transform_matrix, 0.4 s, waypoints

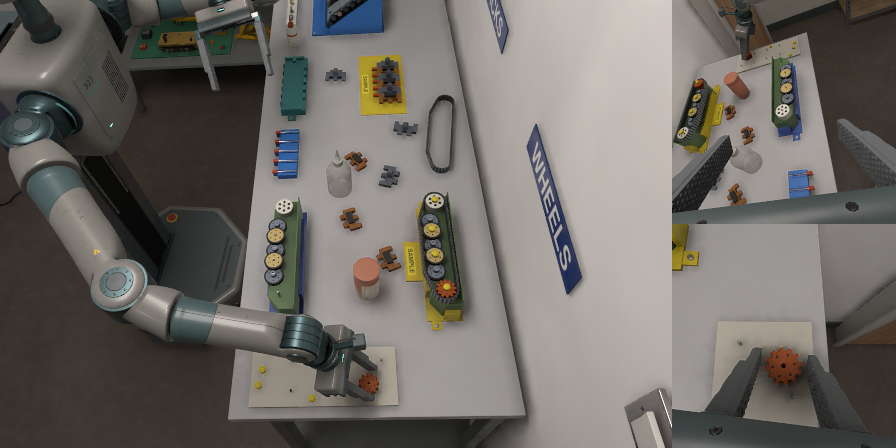R 822 -611 37, 47 -2 -88, -5 -100 0, 54. L 486 -6 331, 26 -71 -66, -96 -16 -22, 128. Base. Camera 844 -901 1122, -10 53 -84, 99 10 -6
right matrix: 0.882 -0.049 0.469 0.822 -0.042 -0.999 -0.025 -0.611 0.470 0.002 -0.883 0.037; gripper: 0.054
left matrix: -0.052 -0.963 0.264 0.486 -0.691 -0.156 -0.706 -0.006 0.721 -0.219 -0.657 0.331; gripper: 0.128
base: 0.000 0.000 0.000

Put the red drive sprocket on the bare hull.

right matrix: 0.884 -0.036 0.467 0.822 -0.034 -0.999 -0.013 -0.611 0.467 -0.004 -0.884 0.037; gripper: 0.014
left matrix: -0.052 -0.963 0.264 0.486 -0.690 -0.157 -0.706 -0.005 0.722 -0.219 -0.657 0.331
